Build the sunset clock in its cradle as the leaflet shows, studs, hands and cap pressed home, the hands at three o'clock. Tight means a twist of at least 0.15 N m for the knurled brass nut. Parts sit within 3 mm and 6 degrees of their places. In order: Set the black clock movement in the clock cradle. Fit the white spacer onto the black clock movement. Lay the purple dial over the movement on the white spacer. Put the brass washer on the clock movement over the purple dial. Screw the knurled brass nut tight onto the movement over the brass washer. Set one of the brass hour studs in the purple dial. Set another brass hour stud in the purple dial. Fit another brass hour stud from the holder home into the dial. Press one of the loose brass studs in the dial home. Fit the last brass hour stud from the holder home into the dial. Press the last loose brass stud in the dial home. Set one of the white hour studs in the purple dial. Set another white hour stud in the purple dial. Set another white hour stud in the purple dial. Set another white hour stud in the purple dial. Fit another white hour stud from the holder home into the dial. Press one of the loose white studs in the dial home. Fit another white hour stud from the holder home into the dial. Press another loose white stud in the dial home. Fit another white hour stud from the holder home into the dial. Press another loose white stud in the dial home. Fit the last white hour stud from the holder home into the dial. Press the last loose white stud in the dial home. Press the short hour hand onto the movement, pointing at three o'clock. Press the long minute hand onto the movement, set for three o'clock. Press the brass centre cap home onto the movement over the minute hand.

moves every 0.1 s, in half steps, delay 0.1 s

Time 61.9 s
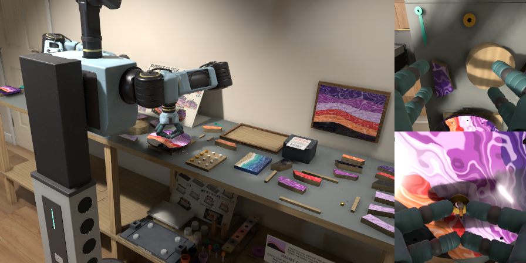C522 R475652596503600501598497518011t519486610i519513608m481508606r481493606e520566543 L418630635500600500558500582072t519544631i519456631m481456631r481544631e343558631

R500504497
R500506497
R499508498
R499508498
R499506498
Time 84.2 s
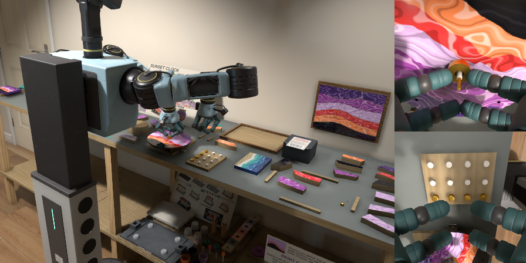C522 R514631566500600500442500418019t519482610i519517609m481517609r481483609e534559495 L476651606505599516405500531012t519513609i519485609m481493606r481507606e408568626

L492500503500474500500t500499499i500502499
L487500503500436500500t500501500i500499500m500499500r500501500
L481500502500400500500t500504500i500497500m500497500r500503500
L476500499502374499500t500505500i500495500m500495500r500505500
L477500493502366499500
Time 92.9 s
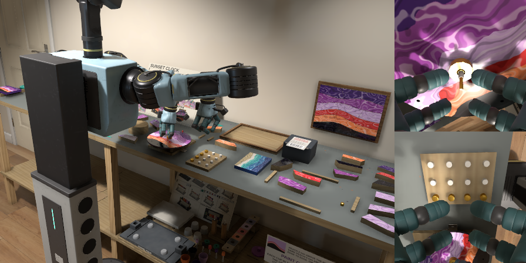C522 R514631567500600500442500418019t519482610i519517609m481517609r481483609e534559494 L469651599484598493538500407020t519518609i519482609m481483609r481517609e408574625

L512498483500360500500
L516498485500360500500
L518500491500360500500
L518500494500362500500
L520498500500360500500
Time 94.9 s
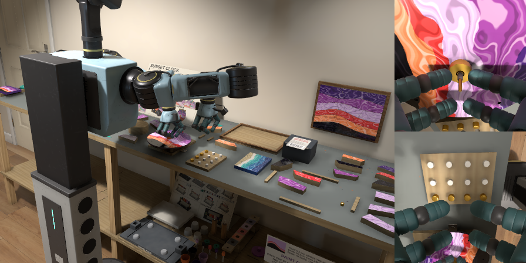C522 R514631566500600500442500418019t519482610i519517609m481517609r481483609e534559494 L478651597512598487574500568015t519515609i519484609m481491609r481509609e403573629

Lm500505500r500495500
Lt500498499i500504498m500503498r500497498
Li500505497m500502497r500498497
L496498498500504500500t500497499i500505498m500503497r500497497
L493500495500526500500t500497499i500504498
L491500495500552500500i500505498m500503498r500496498
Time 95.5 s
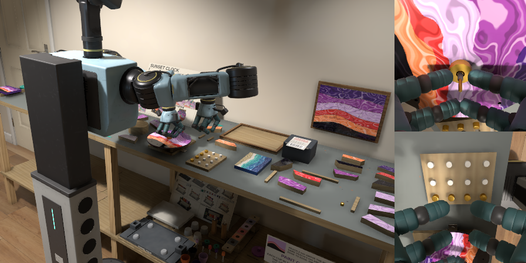C522 R514631566500600500442500418019t519482610i519517609m481517609r481483609e534559494 L478651597511599487575500566013t519515608i519486608m481494608r481506608e403573629

L485500491500582500500t500496498i500505497m500504497r500496497
L481500492500604500500i500506497m500505497r500495497
L478500495500616500500t500495497i500507496m500505496r500495496
L478500497499620498500m500506496r500494496e514504492
L477500500499622498500t500494497i500508495e515500490
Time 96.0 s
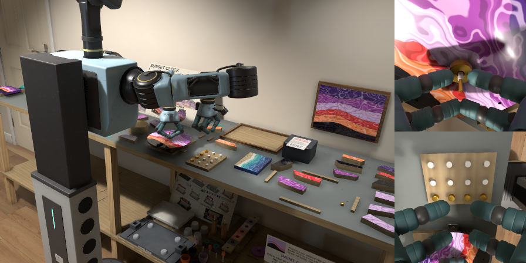C522 R514631567500600500442500418019t519482610i519517609m481517609r481483609e534559494 L475651596500599483600500503013t519515608i519486608m481494608r481506608e405575628

L478500505500622500500m500507495r500493495
L478500507500622500500t500493496i500509494
L480500510500620500500i500510493m500508494r500492494
L483500511500606500500
L486500511500588500500t500492495i500511492m500509493r500491493
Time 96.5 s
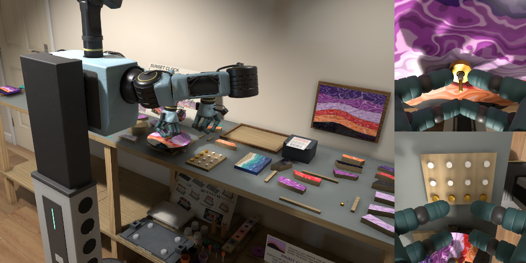C522 R514631567500600500442500418019t519482610i519517609m481517609r481483609e534558494 L471651598487598489562500421012t519514609i519486609m481495608r481505608e408574626

L489500509500568500500
L491500507500556500500t500491494i500512491m500510492r500490492
L491500507500548500500
L492500506500546500500i500513490m500511491r500489491
L492502506502544499500
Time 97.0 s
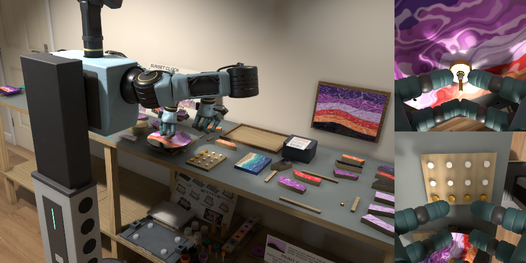C522 R514631566500600500442500418019t519482610i519517609m481517609r481483609e534558495 L470651600483598497517499401012t519514609i519486608m481495607r481505608e409574625

L493502508502544499500t500490493i500515489m500512490r500488490
L493500508500544500500
L493500508500544500500t500489492i500516488m500512489r500488489
L493500508500546500500
L495500509500546500500t500488491i500517487m500513488r500487488
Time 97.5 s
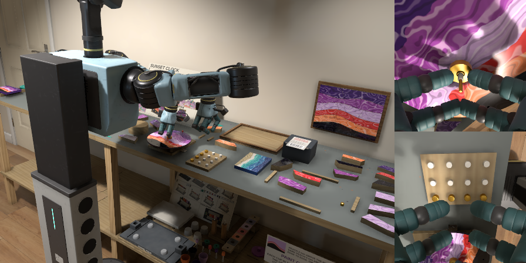C522 R514631566500600500442500418019t519482610i519517609m481517609r481483609e534558495 L470651602483598503483500402012t519514609i519486609m481495607r481505607e410573625

L496500508500546500500
L496502508502544499500i500518486m500514487r500486487
L496502508502544499500
L496500508500544500500
L496500508500546500500
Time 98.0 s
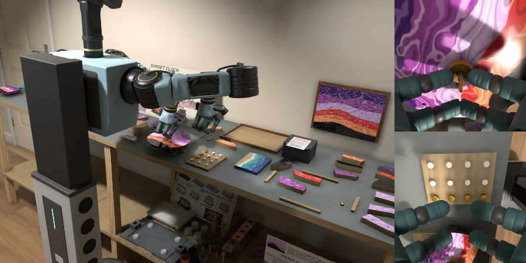C522 R514631566500600500442500418019t519482610i519517609m481517609r481483609e534558495 L470651603485599508450500413012t519514609i519486609m481495607r481505607e410572624

L498502507500546500500
L498500507502546499500
L498500507502544499500
L499500508500544500500
L501500507500546500500
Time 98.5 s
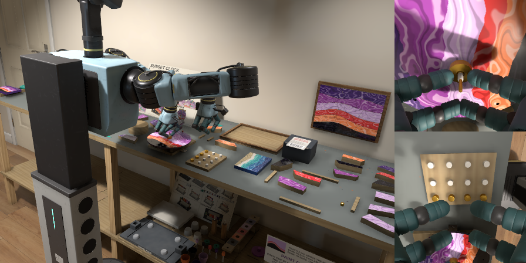C522 R514631566500600500442500418019t519482610i519517609m481517609r481483609e534558495 L471651605489599513423500436012t519514609i519486609m481495607r481505607e410571625

L501500507500546500500
L501500507500546500500
L501500507500544500500
L502500506500546500500
L502500506502546499500
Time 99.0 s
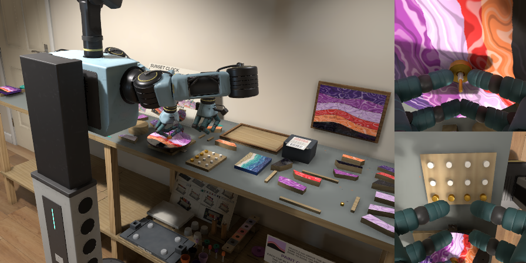C522 R514631566500600500442500418019t519482610i519517609m481517609r481483609e535558495 L473651605494599516406500466012t519514609i519486609m481495607r481505607e410570625

L501500504502544499500
L501500504500534500500
L498500504500526500500t500487490i500518484r500485486
L498500504500520500500
L498500504500516500500
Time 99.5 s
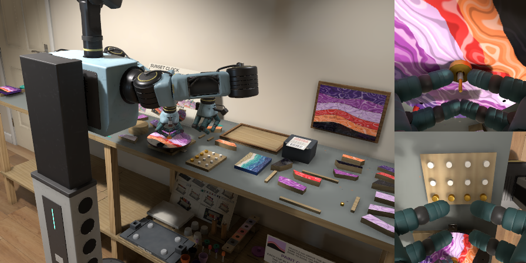C522 R514631566500600500442500418019t519482610i519517609m481517609r481483609e535558495 L474651606499598517400500492012t519514608i519486609m481495607r481505607e409570625

L497498500500498500500
hold
hold
hold
hold
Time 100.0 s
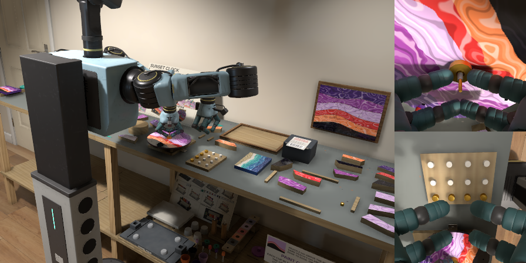C522 R514631567500600500442500418019t519482610i519517609m481517609r481483609e534558495 L474651606498598517400500493012t519514609i519486609m481495607r481505607e409570625

L498498501500512500500t500488491i500517486m500514488r500487488
L500498500500520500500t500491494i500514490m500510492r500490492
L500500500500520500500t500493496i500510493m500507495r500493495
Lt500492495i500512491m500509493r500491493
Lt500491494i500514490m500511491r500489491
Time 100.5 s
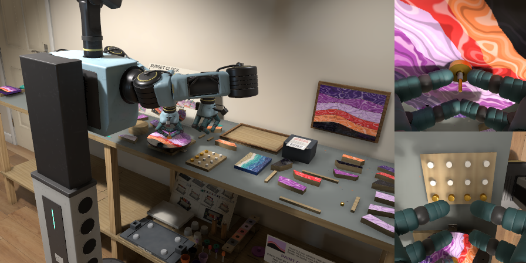C522 R514630566500600500442500418019t519482610i519517609m481517609r481483609e534558495 L475651606500598517400500502012t519514609i519486609m481495608r481505608e409570625

Lt500490493i500516488m500512489r500488489
Lt500489491i500517486m500514487r500486487
R497502502t500501499 Lt500491493i500514489m500511490r500489490
R496516514t500503498i500497498m500497499r500503498 Lt500497498i500505497m500504497r500496497
R495534527t500501499i500499500m500500501r500501500 L497496500t500501500i500499500m500499500r500501500
R494558548t500502499i500498499m500498499r500503499 L497478500t500504500i500496500m500497500r500503500
R493578562500498500500t500499501i500501501m500500501r500499501 L493456501500498500500t500506500i500494500m500495500r500505500
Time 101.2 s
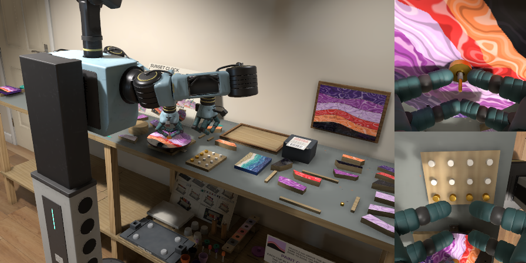C522 R514635570500600500442500419015t519484608i519516608m481516609r481485608e535559501 L475651606500598517400500503013t519514608i519485609m481494608r481506608e409569625

R492590570t500501500i500498499m500498499r500502499 L473436511499486498500t500504500i500495500m500489500r500511500
R490592569502498499500t500503499i500495498m500495498r500504498 L453430522499468498500t500501500i500499500m500490501r500510501
R491580553t500504498i500494497m500494497r500506497 L449446525498434497500
R492566535t500500501i500501501m500501501r500499501 L455466523498404497500
R496548518e492520532 L459484519496382495500
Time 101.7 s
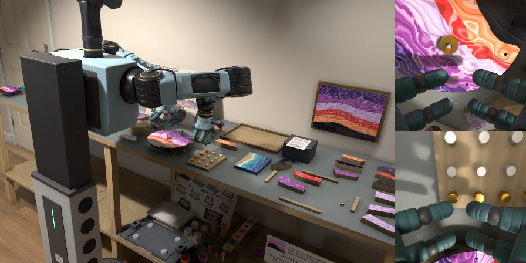C522 R513654583500600499443499418008t519487607i519512606m481511607r481489606e533566518 L468639609498599516403502477021t519519609i519481609m481483609r481517609e401563630

R498536507e495514519 L458488521496376495500r500501500
R498520501e496506508 L451490526496374495500
Re500504503 L445490528496374495500
L440490530496374495500
L438490531496374495500
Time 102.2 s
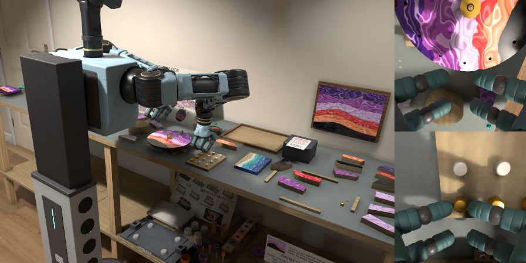C522 R513660585500600500443500418013t519485609i519515609m481515609r481486609e532568521 L458636614491599506463503407021t519519609i519482609m481482609r481518609e390563634

L438492531496374495500
L438490531498374497500e423492512
L438490531500374497500
L437490530503374498500
L438490528504374499500
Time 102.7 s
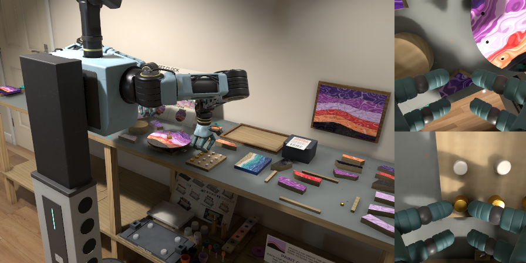C522 R512660585500600500443500418013t519485609i519515609m481515609r481486609e532568520 L444634622494600496556500417021t519519609i519482609m481482609r481518609e372562637

L438492528506374501500
L438492528506374501500
L440492530506374501500e429496490
L438490528506374501500e430494486
L438490528506376501500e434496484
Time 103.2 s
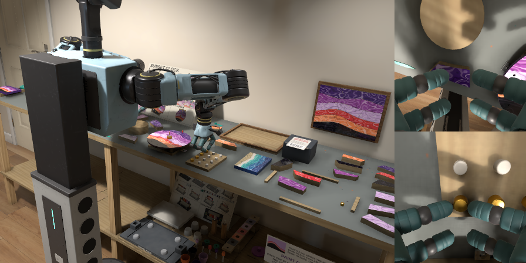C522 R512660585500600500443500418013t519485609i519515609m481515609r481486609e532568521 L430633628499600496600501500021t519519609i519482609m481482609r481518609e355561635

L441492526506380501500e440500481
L446492525504390502500
L458492521504410502500
L468494515503434500500
L482496506503462500500
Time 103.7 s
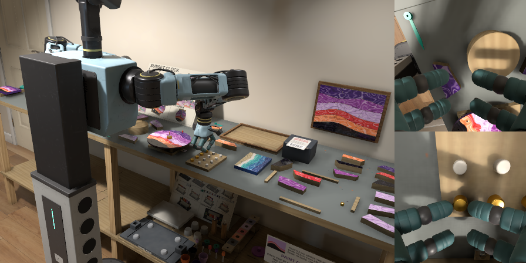C522 R512660585500600500443500418013t519485609i519515609m481515609r481486609e532568520 L419631634501600499567500574021t519519609i519482609m481482609r481518609e343562631

hold
hold
hold
hold
hold
hold
